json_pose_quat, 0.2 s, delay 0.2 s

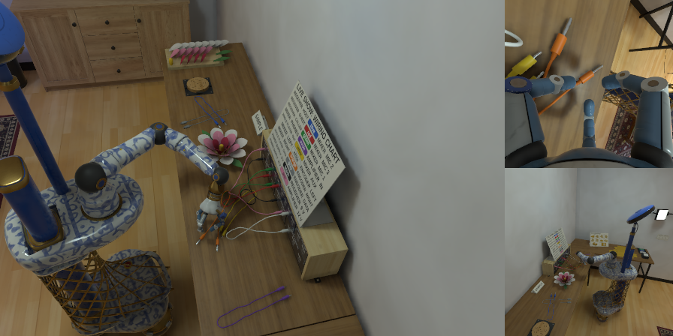R 398 -235 43, -47 -31 -83, -82 49 29, 42, tips 0 -29 133, 25 15 133, -25 14 133. Base. Camera 49 -1073 1430, 38 56 -74, 86 -51 5
{"arm": {"position": [0.398, -0.235, 0.043], "rotation": [0.294, 0.504, -0.812, 0.005], "gripper": 0.042, "thumb": [0.000, -0.029, 0.133], "index": [0.025, 0.015, 0.133], "middle": [-0.025, 0.014, 0.133]}, "base": [0.000, 0.000, 0.000]}

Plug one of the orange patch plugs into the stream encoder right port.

{"arm": {"position": [0.391, -0.239, 0.035], "rotation": [0.294, 0.458, -0.839, -0.008], "gripper": 0.030, "thumb": [0.000, -0.025, 0.133], "index": [0.019, 0.011, 0.132], "middle": [-0.020, 0.011, 0.133]}}
